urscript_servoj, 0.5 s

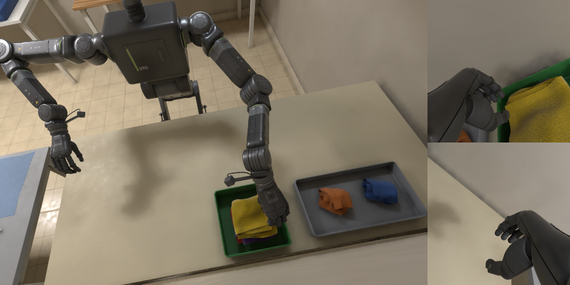R joints 58 100 -81 133 18 -29 73, 389 -367 167, 34 4 -94, 93 11 34, 47, tips 15 16 124, 21 78 125, 4 78 125, -13 78 121, -28 80 109. L joints 65 33 -49 60 33 -59 35, 704 335 153, 16 4 -99, -96 -23 -16, 23, tips 15 -28 124, 21 -66 125, 4 -66 125, -13 -65 122, -27 -66 110. Torso joints 325. Base. Camera 824 210 910, -50 -2 -87, 14 99 -10
servoj([1.0078, 1.7396, -1.4122, 2.3182, 0.3128, -0.4999, 1.2738]) # right
rq_move(131) # right
set_thumb([0.015, 0.016, 0.124]) # right
set_index([0.021, 0.078, 0.125]) # right
set_middle([0.004, 0.078, 0.125]) # right
set_ring([-0.013, 0.078, 0.121]) # right
set_little([-0.028, 0.080, 0.109]) # right
servoj([1.1304, 0.5719, -0.8623, 1.0441, 0.5739, -1.0361, 0.6087]) # left
rq_move(194) # left
set_thumb([0.015, -0.028, 0.124]) # left
set_index([0.021, -0.066, 0.125]) # left
set_middle([0.004, -0.066, 0.125]) # left
set_ring([-0.013, -0.065, 0.122]) # left
set_little([-0.027, -0.066, 0.110]) # left
set_torso([0.325])
set_base([0.000, 0.000, 0.0000])

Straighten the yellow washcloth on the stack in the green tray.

set_middle([0.004, 0.077, 0.125]) # right
set_ring([-0.013, 0.078, 0.122]) # right
set_little([-0.028, 0.079, 0.109]) # right
servoj([1.0381, 0.7657, -0.8434, 1.5232, 0.5671, -1.1886, 0.7662]) # left
rq_move(185) # left
set_thumb([0.015, -0.026, 0.124]) # left
set_index([0.021, -0.067, 0.125]) # left
set_middle([0.004, -0.067, 0.125]) # left
set_ring([-0.013, -0.068, 0.122]) # left
set_little([-0.028, -0.070, 0.110]) # left
set_base([0.000, 0.000, -0.0001])
